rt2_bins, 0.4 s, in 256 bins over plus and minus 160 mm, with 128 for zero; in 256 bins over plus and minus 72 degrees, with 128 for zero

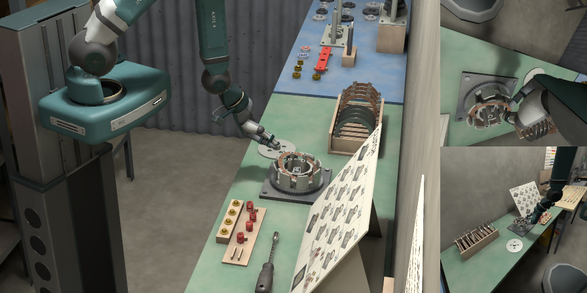R 380 297 116, 87 16 -47, -48 52 -71, 4, tips 16 34 124, 16 61 125, 6 43 74. Base. Camera 1182 -1097 1041, -50 71 -50, 83 56 -2

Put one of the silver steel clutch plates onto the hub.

0 135 129 133 138 159 79 245 128 128 128 128 128 128 128 128 128 128 128 128
